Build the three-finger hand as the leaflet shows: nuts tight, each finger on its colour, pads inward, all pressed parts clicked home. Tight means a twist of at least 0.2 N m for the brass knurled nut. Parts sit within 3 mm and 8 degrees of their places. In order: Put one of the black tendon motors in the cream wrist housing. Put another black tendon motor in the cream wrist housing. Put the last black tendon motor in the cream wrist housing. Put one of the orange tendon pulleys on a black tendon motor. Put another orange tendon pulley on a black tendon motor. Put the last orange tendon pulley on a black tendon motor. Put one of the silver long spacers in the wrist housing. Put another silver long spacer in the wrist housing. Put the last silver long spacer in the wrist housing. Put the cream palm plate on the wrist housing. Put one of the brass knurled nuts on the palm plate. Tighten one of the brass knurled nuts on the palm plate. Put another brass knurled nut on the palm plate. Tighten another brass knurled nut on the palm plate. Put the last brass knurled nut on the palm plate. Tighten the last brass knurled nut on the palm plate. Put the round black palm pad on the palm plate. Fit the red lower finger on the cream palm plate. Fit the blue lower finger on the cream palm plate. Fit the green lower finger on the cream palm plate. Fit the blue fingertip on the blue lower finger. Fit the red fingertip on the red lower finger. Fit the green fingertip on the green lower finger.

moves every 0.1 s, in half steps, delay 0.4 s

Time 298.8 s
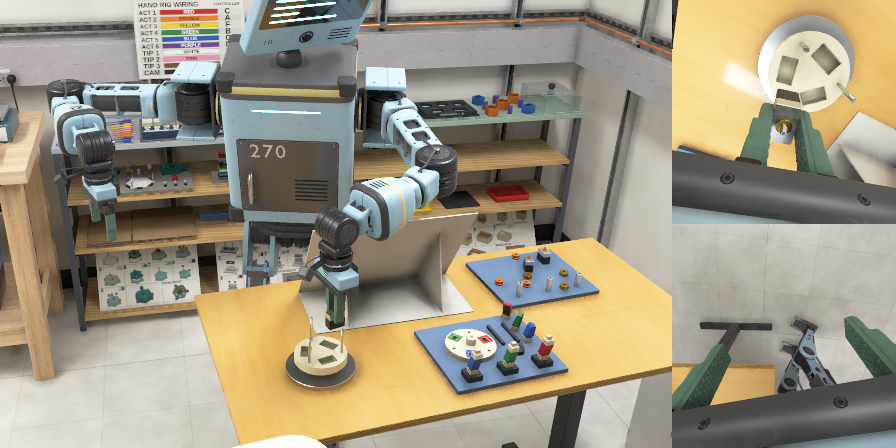C527 R365717663499600501445499584110e329656730 L503740592501600501452499588022e558668645

hold
hold
hold
hold
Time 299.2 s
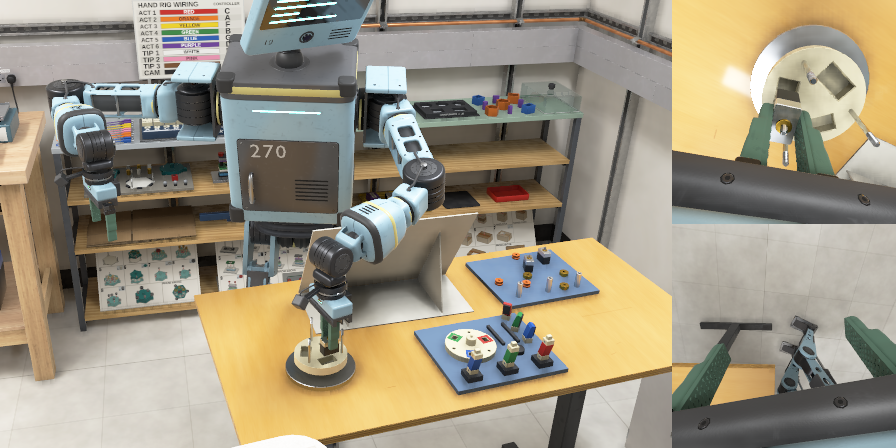C527 R365716663499600501445499584110e329656730 L503748592500600500452500588022e556673645

hold
L498502499
L497506501
L496510499
L496508499
L497508501
L497508501500502500500
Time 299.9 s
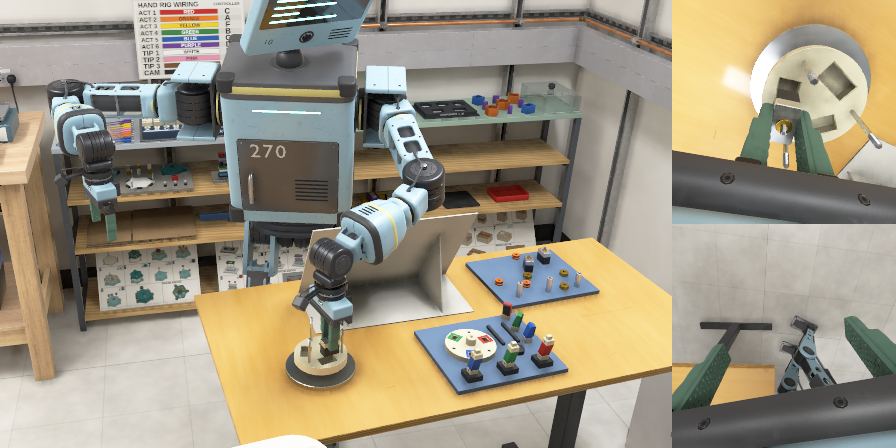C527 R365716663499600501445499584110e329656730 L503748592500600500452500588022e555674645

L498510499
L498510499
L500512500
L500510500
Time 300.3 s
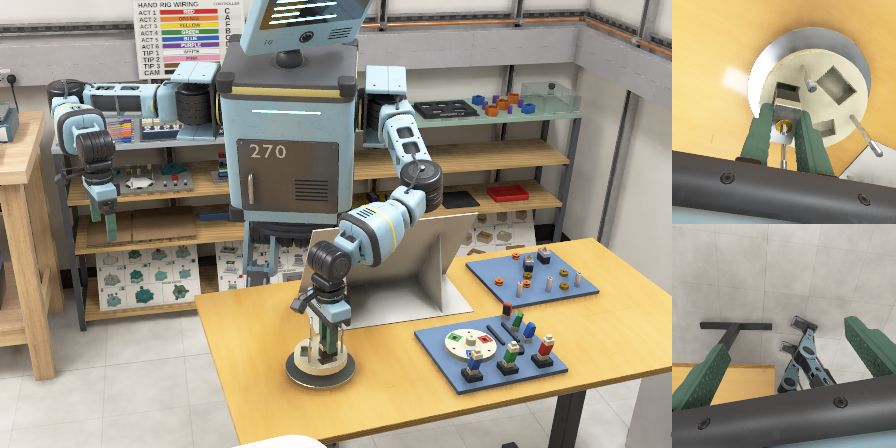C527 R365716663499600501445499584110e329656730 L502750592500600500453500588022e554675645

L500510500
L500510500
L500512500
L500510500
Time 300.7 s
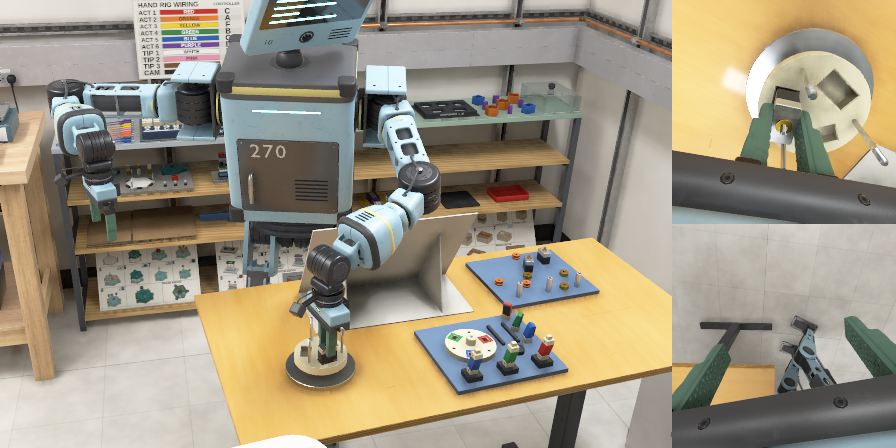C527 R365716663499600501445499584110e329656730 L502753592500600501453500588022e553676645

L500510500
L500510500
L500510500
L502510501
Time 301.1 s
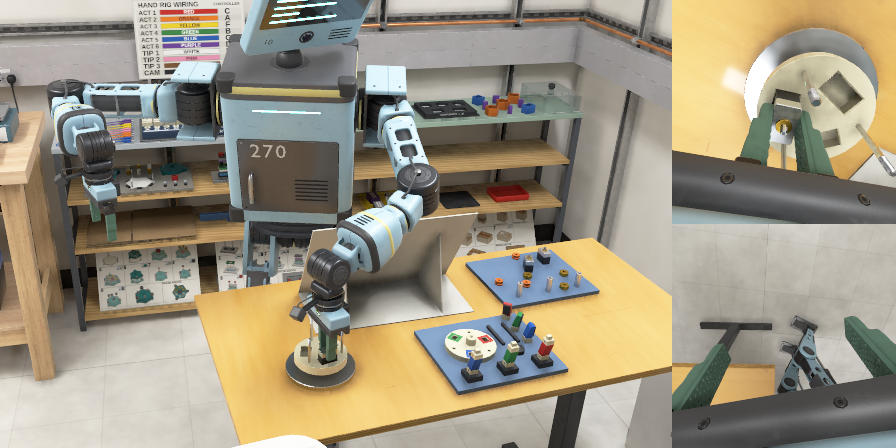C527 R365716663499600501445499584110e329656730 L502755592500600500453500588022e552677645

L502512501
L501500498
L500500500
hold
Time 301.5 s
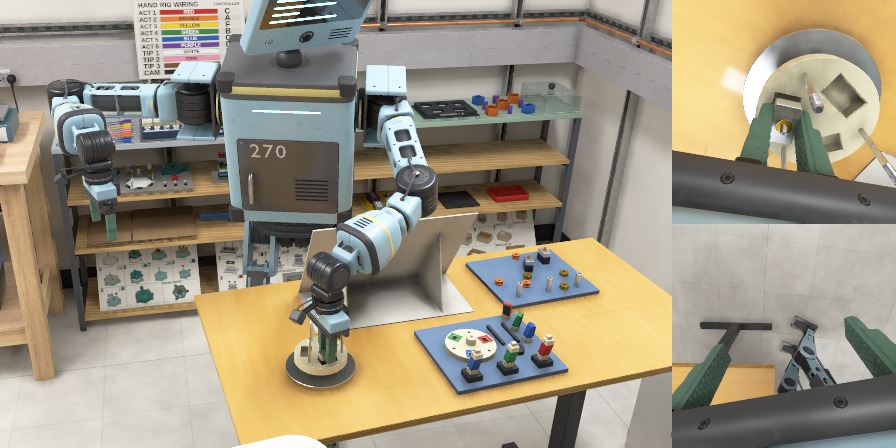C527 R365716664499600501445499584110e329656730 L502756592500600500453500588022e552678645

hold
hold
hold
L500502500500500500515
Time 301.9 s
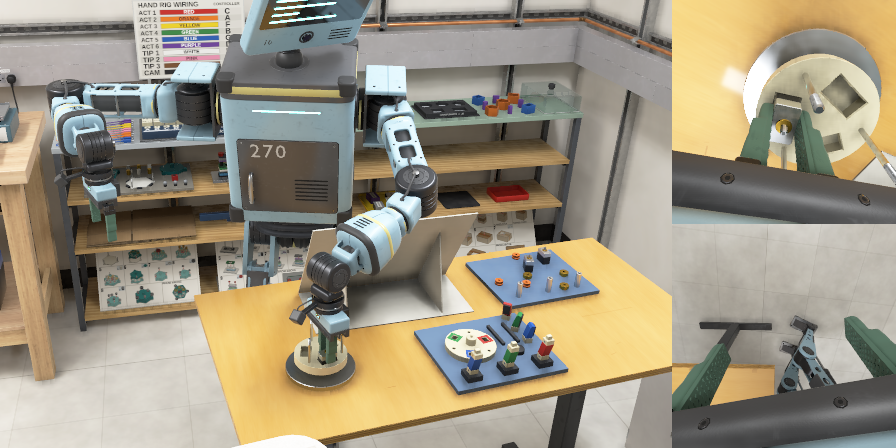C527 R365717663499600501445499584110e329656730 L502756591500600501453500588022e552678645

L502502501500500500509
hold
hold
hold
hold
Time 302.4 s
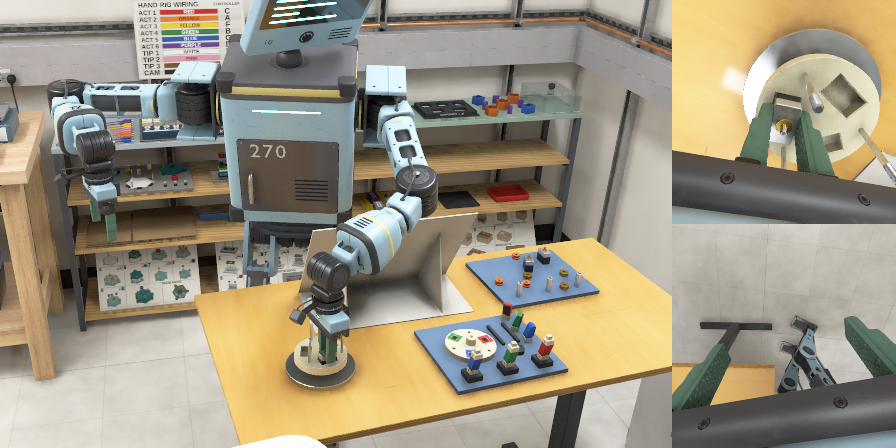C527 R365716663499600501445499584110e329656730 L502756592500600500453500588031e552678645

hold
L500478500
L502454501
L511422505500498500500
L526404515500494500500
L554408528500490500500
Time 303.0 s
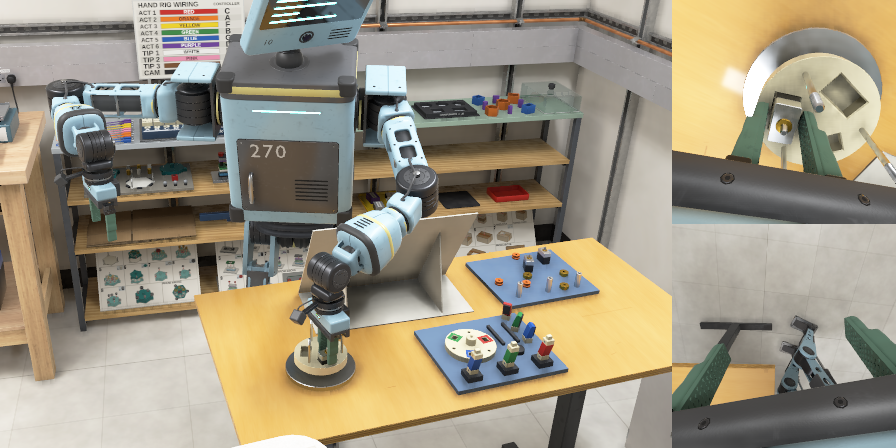C527 R365717663499600501445499584110e329656730 L502755592500600500453500588031e553677645

L581426541502488501504
L600446548502484501500
L606460553502482501500
L609468557500482500500
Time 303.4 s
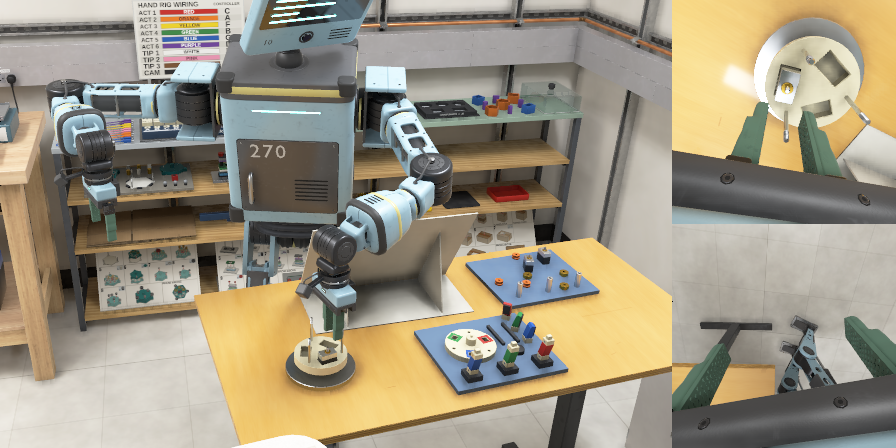C527 R365717663499600501445499584110e329656730 L510735596500600500448500586031e564667646

L609470557501482498500
L612474556503482499500
L613478554502482501500e581480581
L611482553500484500500
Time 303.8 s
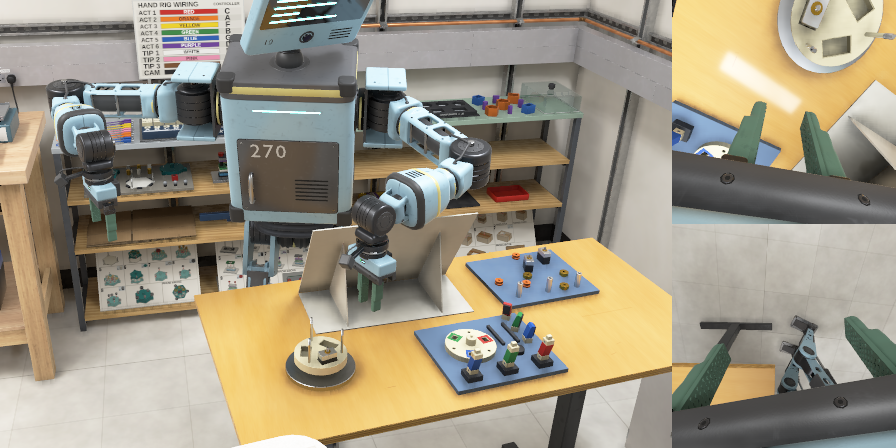C527 R365716663499600501445499584110e329656730 L530727606500600500439500579035e588662658

L611484553501484498500
L614488553503482499500
L614490553502482501500
L614494553500482500500
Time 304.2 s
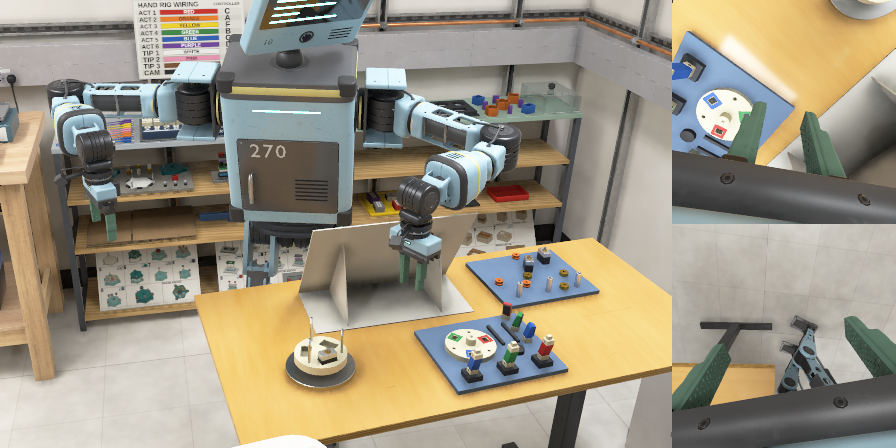C527 R365716663499600501445499584110e329656730 L554721617500600500429500571035e606658675

L614494553500482500500
L613496550501482498500
L613500550501482498500
L613502554500482500500
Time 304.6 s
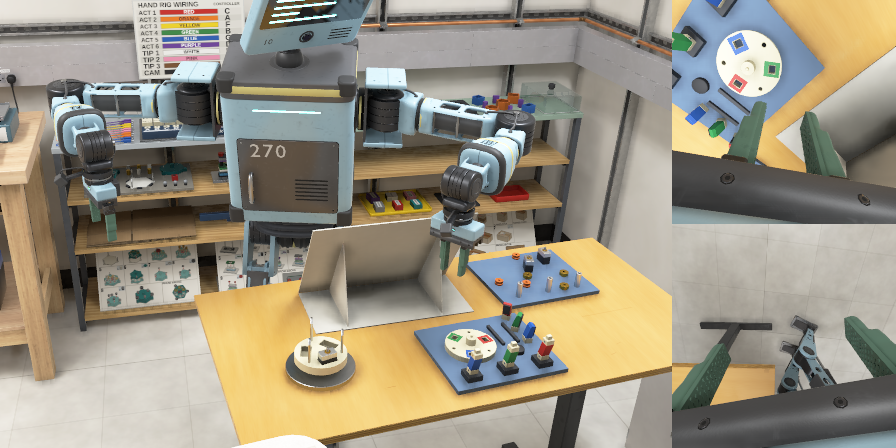C527 R365716663499600501445499584110e329656730 L579719629499600500420500561035e617657696

L610504558500482500500
L604508563500480500500
L598514569500480500500e501498575
L592520579501480498500e497502577
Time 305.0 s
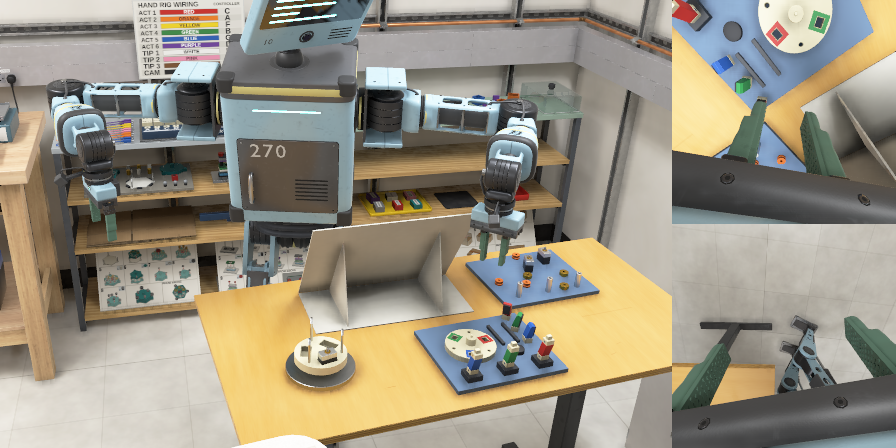C527 R365716663499600501445499584110e329656730 L603719640500600500413500549035e621656715

L584524588501480498500e493502577
L570530594500480500500
L557540604502482501500
L540542607500482500500
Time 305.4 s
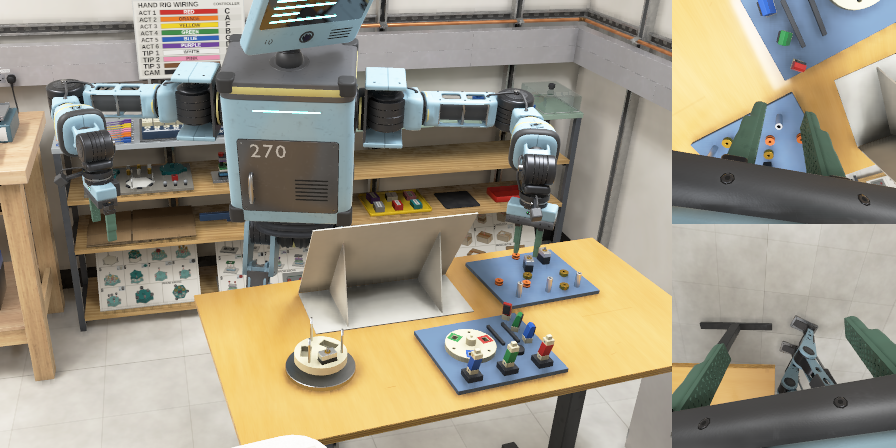C527 R365717663499600501445499584110e329656730 L625722655500600500407500536035e622655731

L524548609500482500500e476496580
L515552612500484500500e472500580
L511552612500484500500e468498575
L507554610501484498500e467496565
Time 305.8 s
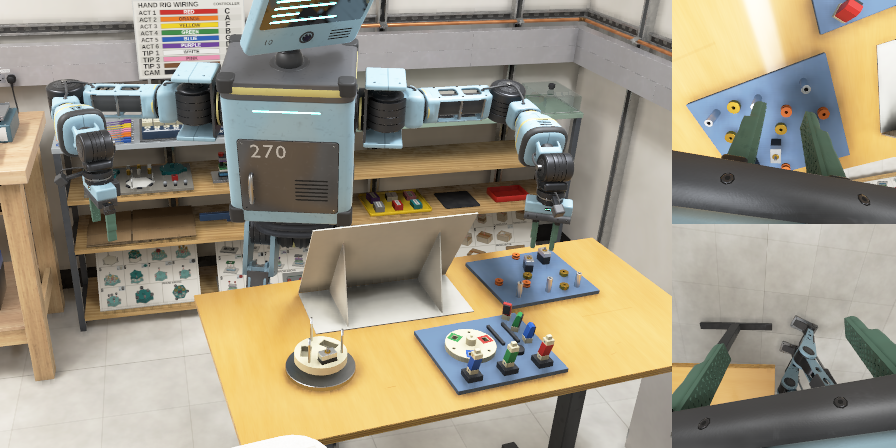C527 R365716663499600501445499584110e329656730 L639731679499600500402499520035e618653748

L505554599501486498500e471500552
L505548570500490500500e481506533
L504540538500494500500
L502524516
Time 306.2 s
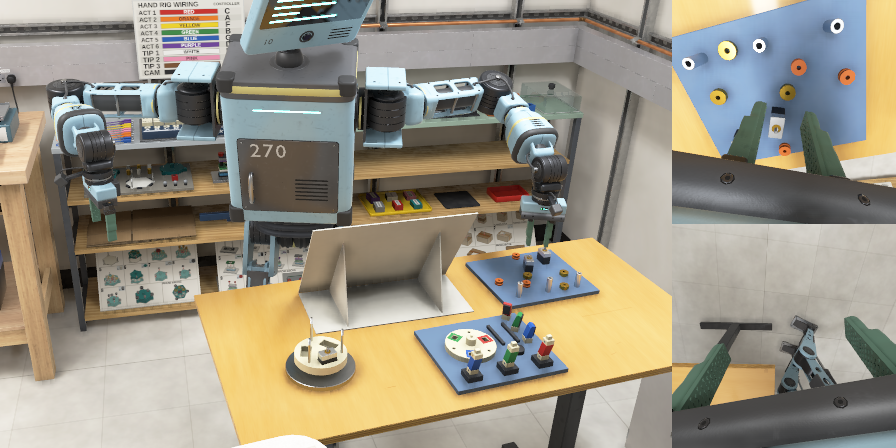C527 R365717663499600501445499584110e329656730 L641742703500600500400500508035e612653764

hold
hold
hold
L501512498
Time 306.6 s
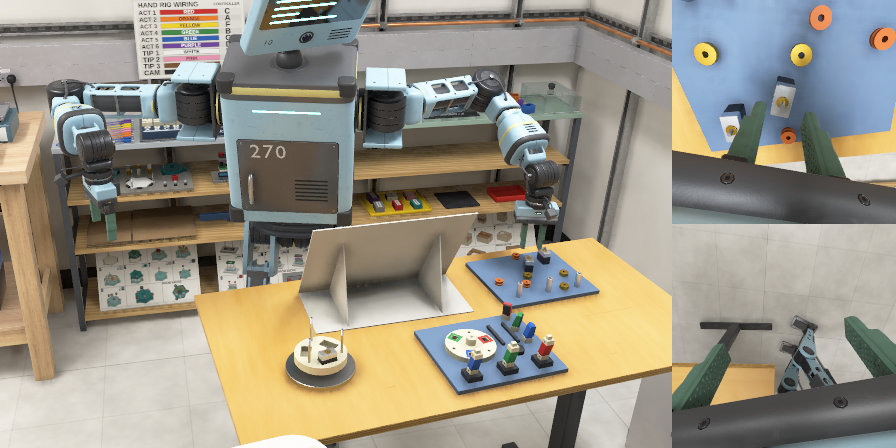C527 R365716663499600501445499584110e329656730 L641749711500600500400500505035e609654769

L501528498
L501538498
L501540498
L500536500e505518492
L500530500
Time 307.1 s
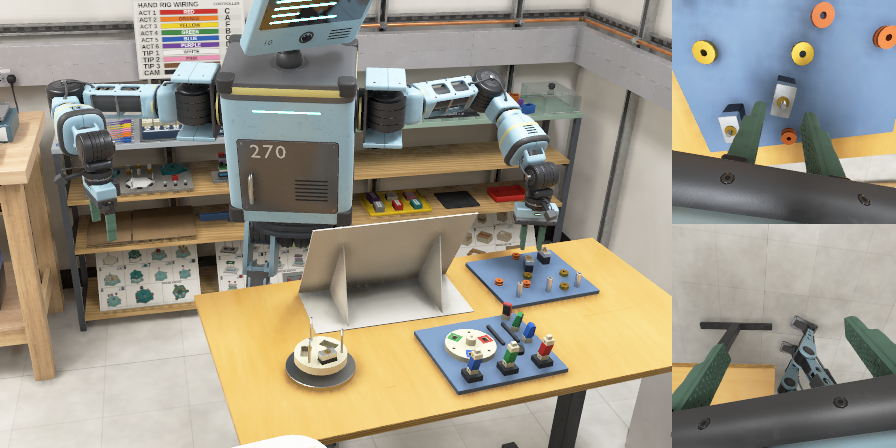C527 R365716663499600501445499584110e329656730 L641751711500600500400500505035e610655767

L500518500
hold
hold
hold
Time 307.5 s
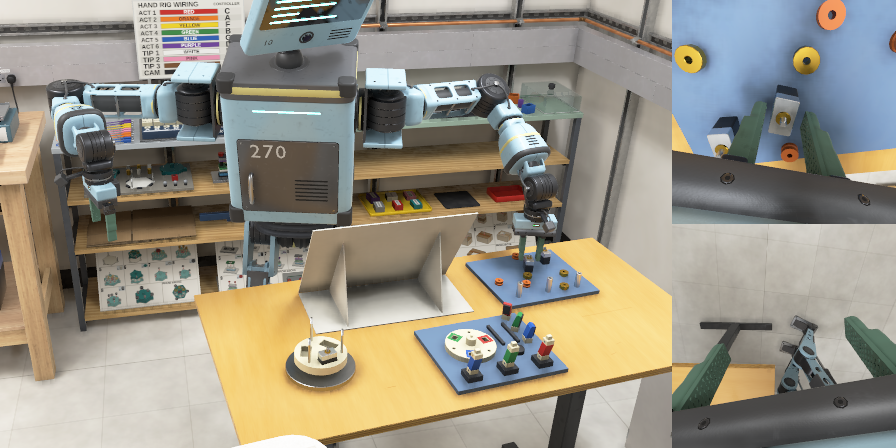C527 R365716663499600501445499584110e329656730 L641759711500600500400500505035e612658765

L500500500499500502478
hold
hold
hold
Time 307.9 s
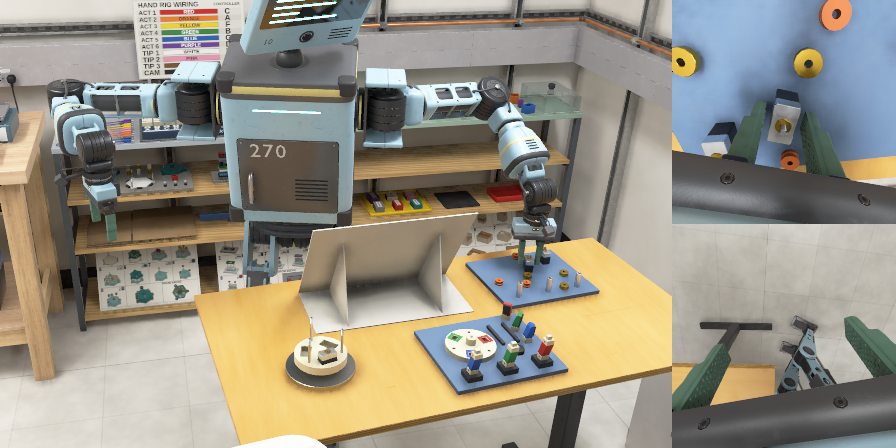C527 R365716663499600501445499584110e329656730 L641761711500600500400500505035e612658764

L498496499
L498480499
L499460494
L498436470e497482505
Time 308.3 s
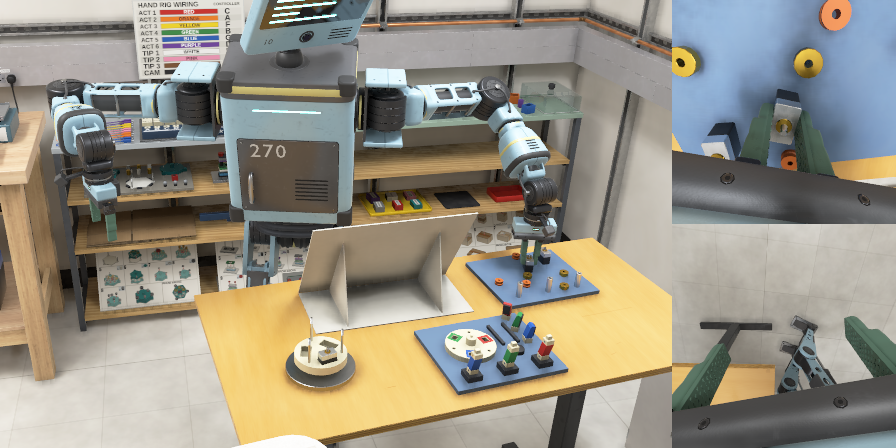C527 R365716663499600501445499584110e329656730 L642761711499600500400499505022e612659764

L496422440e505484492
L494424415501500498500e517490466
L492434399e526496450
L492440392500500500500e528502435
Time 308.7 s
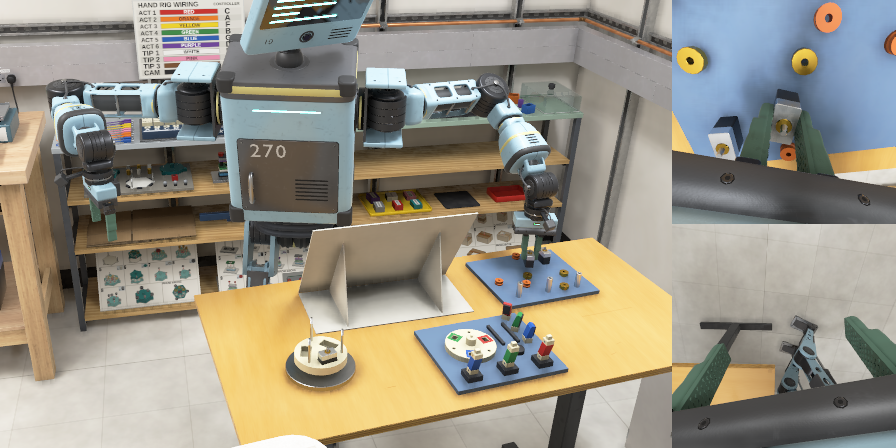C527 R365717663499600501445499584110e329656730 L641750706499600500400499505022e611656766

L490438391e526502434
L481444394e525504425
L470444392e521504423
L454454398e517502423
